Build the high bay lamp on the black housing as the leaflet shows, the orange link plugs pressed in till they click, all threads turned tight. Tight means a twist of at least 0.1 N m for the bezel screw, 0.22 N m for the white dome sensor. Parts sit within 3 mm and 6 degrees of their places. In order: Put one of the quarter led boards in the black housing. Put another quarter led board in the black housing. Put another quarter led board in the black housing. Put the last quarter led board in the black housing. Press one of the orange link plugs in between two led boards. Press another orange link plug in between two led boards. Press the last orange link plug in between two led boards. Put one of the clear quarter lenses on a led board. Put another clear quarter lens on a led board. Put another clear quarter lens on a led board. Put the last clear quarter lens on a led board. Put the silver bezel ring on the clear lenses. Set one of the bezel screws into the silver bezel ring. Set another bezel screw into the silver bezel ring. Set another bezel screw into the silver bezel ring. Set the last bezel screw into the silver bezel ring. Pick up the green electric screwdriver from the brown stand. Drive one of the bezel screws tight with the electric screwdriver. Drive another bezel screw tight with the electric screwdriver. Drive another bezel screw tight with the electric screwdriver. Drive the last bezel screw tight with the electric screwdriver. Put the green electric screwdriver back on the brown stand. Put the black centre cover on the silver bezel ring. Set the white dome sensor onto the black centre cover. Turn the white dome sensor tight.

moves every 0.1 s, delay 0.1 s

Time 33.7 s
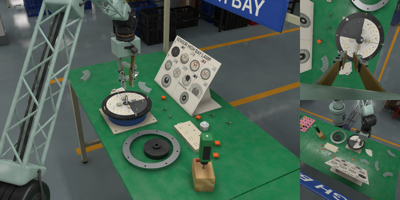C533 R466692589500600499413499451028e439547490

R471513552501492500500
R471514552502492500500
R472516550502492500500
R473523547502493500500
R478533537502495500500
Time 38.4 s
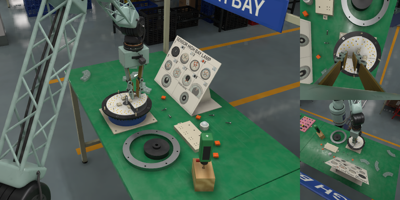C533 R478696567500600500409500458021e444539479

R500506500
hold
hold
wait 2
R500502500500501500500
R500505499
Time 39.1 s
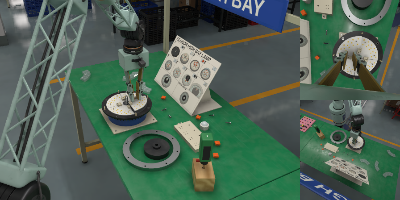C533 R478698567500600500409500458021e444540480

R500506499
R501506500
R500505500
R500506500
R500505500
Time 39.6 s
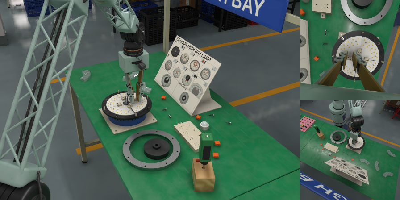C533 R478701567500600500409500458021e445542481

R500506500
R500504499
R500500500
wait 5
R500500500500500500510
R500500499500500500507
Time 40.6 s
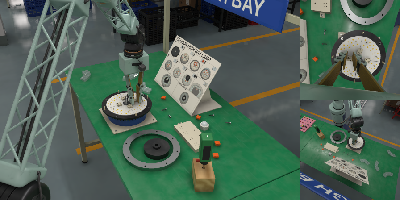C533 R478703567500600500409500459021e445542482

hold
hold
hold
R500492501
R501479501
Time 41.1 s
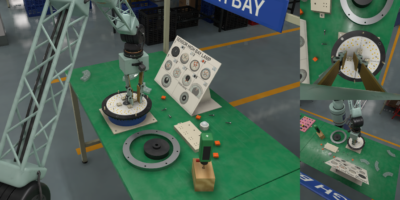C533 R478703567500600500409500459028e445542482

R506471506500496500500
R514472514500491500500
R524485525499484501503
R535498536500478500500
R542510544500473500500
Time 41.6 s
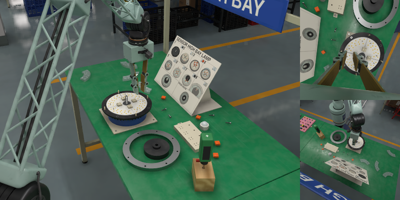C533 R485691574500600500417500444029e447542481

R544513546500471500500
R545515546501471500500
R544518545502472499500
R538527539502476498500
R529539530502482498500
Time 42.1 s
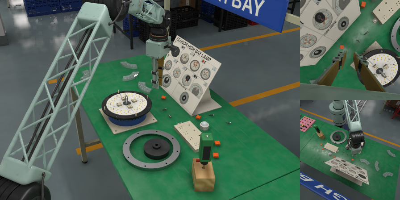C533 R508698598499600498456498410031e461566499

R518541519503489499500
R509533509503495499500
R502520502502498498500
R500509501
hold
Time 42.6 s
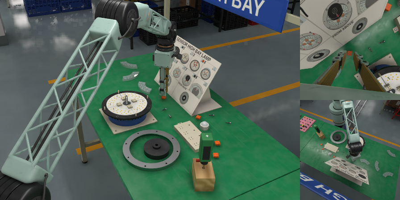C533 R515713604499600499470499405031e468583508

hold
R500501500501500500500
R500501500
hold
hold
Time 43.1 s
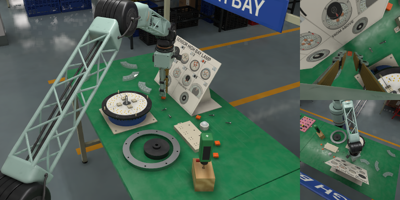C533 R515714604500600500469500405031e468582507

R500501500
R500507501
R500513501
R500516501500501500500
R499513500
R500508500
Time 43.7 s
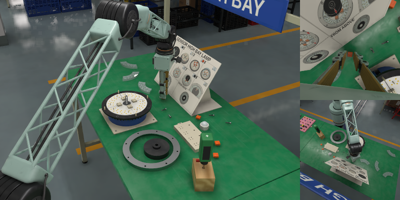C533 R515718605500600500469500405031e468584508

hold
hold
R499499500500500500469
hold
R500500500
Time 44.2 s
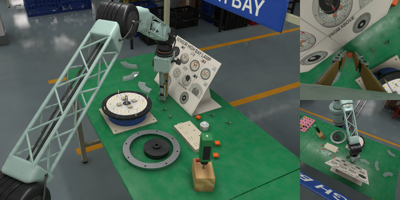C533 R515720605500600500469500405029e468585509

hold
hold
hold
R500487500
R498473498500498500500
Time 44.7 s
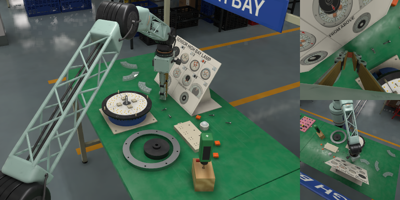C533 R515720605500600500469500405020e468585509

R489460490500494500500
R479459481500489500500
R467463471499482500500
R459471464498477500500
R455476461498475501500
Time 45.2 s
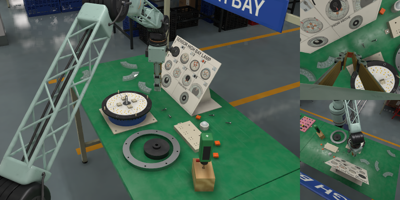C533 R504701595501600502489502401020e461567499

R455475460498476501500
R456477461497476502500
R459481463497477502500
R466494470497481502500
R476509478497486501500
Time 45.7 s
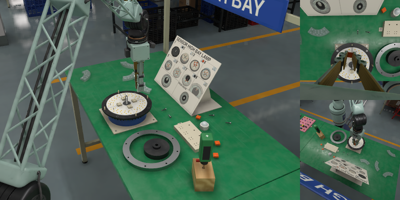C533 R481689575501600502533502405020e446542482

R487520488497492501500
R495522496
R499515499
R500506500500500501500
hold
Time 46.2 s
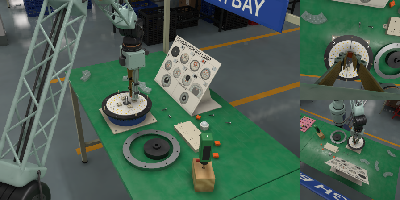C533 R476698570500600499542499409020e443542482

hold
hold
hold
R500502501
R500503501
R500505501
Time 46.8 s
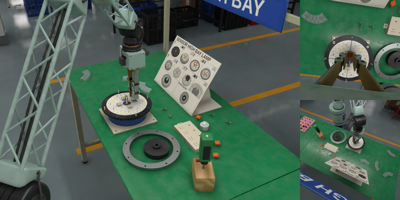C533 R476698571500600500542500409020e444542482

R500505500
R500506500
R500505500
R500504500
R500500500
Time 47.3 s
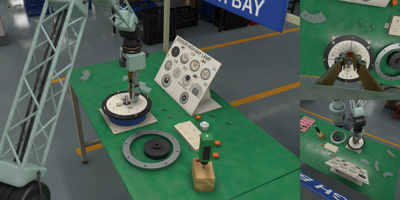C533 R476700571500600500542500409020e444543484

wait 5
R500504500
R500507500
R500511500
R500513500
hold
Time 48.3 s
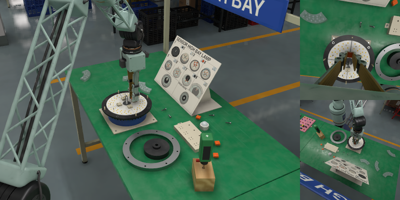C533 R476700571500600500542500409020e444543484

hold
R500510500
R500506501
R500503501
R500500500
R500499500
hold
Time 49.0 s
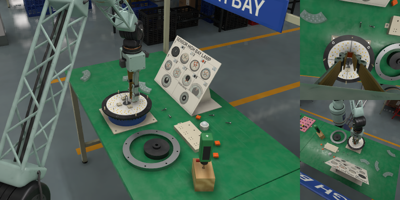C533 R476700571500600500542500409020e444543483

hold
R500499501500499500510
R500499501500499500509
hold
hold
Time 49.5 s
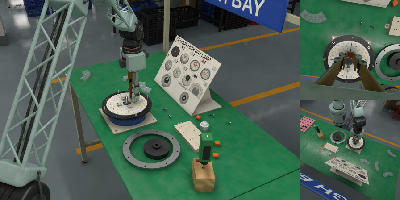C533 R476700571500600500543500410030e444543484

R500493499
R501480499
R507471496500501500500
R516471489500502500500
R530482480500504500500
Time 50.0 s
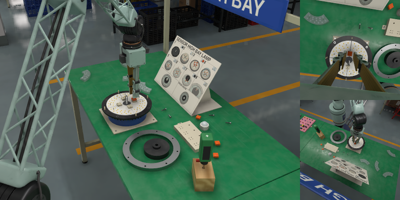C533 R477693570500600500542500409030e443540480

R543496472500505500500
R552507467500505500500
R554510465499506500500
R555509465499506500500
R555510465499506499500
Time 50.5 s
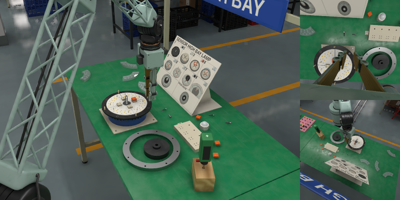C533 R500690555499600501534501406030e455537471

R555510464499506499500
R554510465499506499500
R555509465499506498500
R555509466499505498500
R555509466499505498500
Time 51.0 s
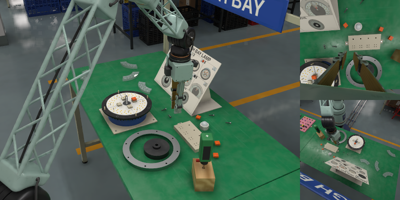C533 R529696536498600501523501403030e472539463

R555510465499506498500
R554510465499506498500
R555510465499506498500
R550515469499505498500
R541523474500504498500
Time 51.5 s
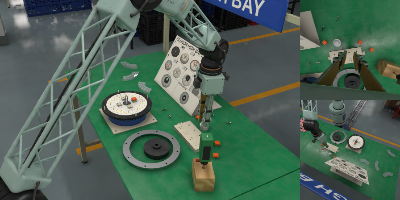C533 R558701517498600500513501401030e489544454

R527528483500503498500
R513528492
R503520498
R500510501499500498500
R500502501
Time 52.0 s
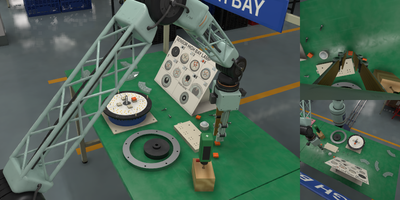C533 R571713509499600501508501400030e500552453

R500500501
hold
hold
R500500500
hold
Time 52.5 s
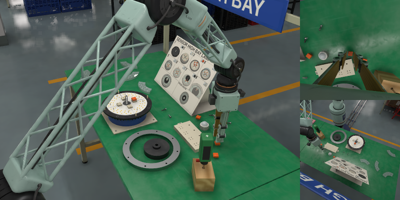C533 R571714509500600500508500400030e500552454

hold
R500507499500501500500
R499513498
R500516499500501500500
R500513499
R500509500
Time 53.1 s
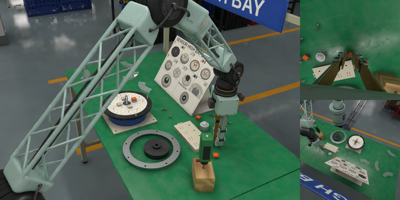C533 R571719509500600500507500400030e502554455

hold
hold
R500499500500500500470
hold
hold
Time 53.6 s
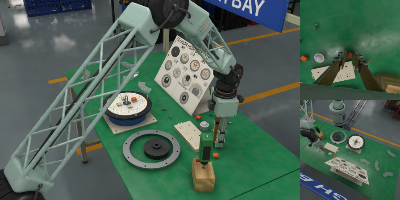C533 R571720509500600500507500400029e502556455

hold
hold
hold
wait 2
R499487500
R497473501500498500500
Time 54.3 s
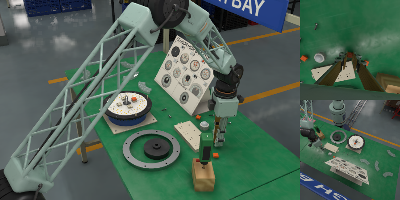C533 R571720509500600500507500400020e502556455

R487463506500493500500
R474466513500486500500
R458474520499478500500
R448483525499471501500
R443488528499468501500
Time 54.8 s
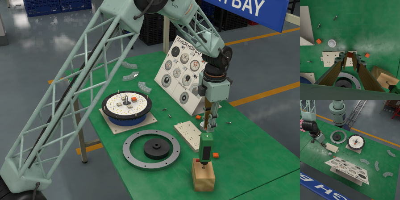C533 R557704515501600501532500405020e490545454

R443488528499468501500
R442488529500468502500
R442489528500468503500
R442489528500468502500
R442489528500468502500
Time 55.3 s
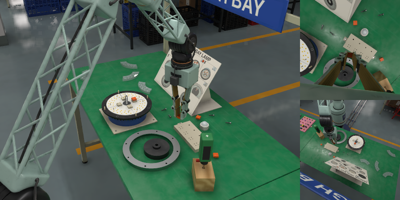C533 R526697530502600500580498440020e471537460

R442489529500468502500
R442488529500468502500
R442488528500468502500
R443489528500468502500
R443489528500469503500
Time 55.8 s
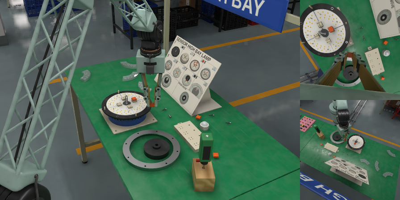C533 R495691545502600499600498497020e453532465

R445492527500470503500
R455503522501475502500
R467515517501482502500
R482523510501490502500
R493523504501496502500
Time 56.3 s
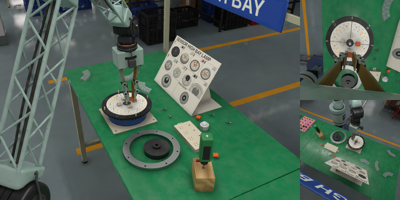C533 R472692557501600499591499540020e440532471

R499515501
R501506500
hold
R500501500
hold
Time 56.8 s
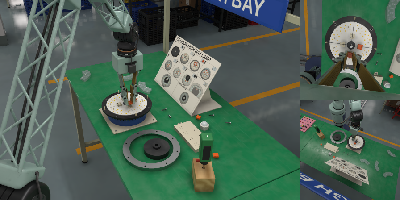C533 R471697558500600500591500542020e441535474

hold
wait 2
R500502500
R500504500
R500505500
R500505499
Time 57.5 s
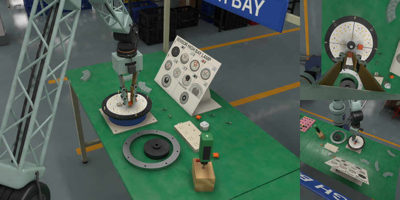C533 R471698558500600500591500542020e441535475

R500506499
R500505500
R500500500
hold
hold
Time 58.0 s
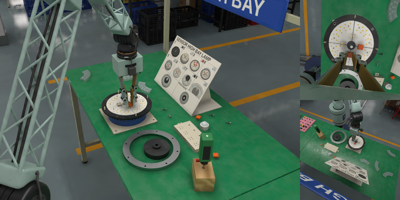C533 R471700557500600500591500542020e441536476

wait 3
R500501501
R500504501
R500507500
R500511500
R500513500
R500514500499500500500
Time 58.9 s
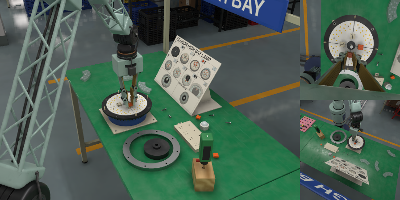C533 R471700557500600500591500542020e441536476

hold
R500510500
R500506500
R500503500
R500500500
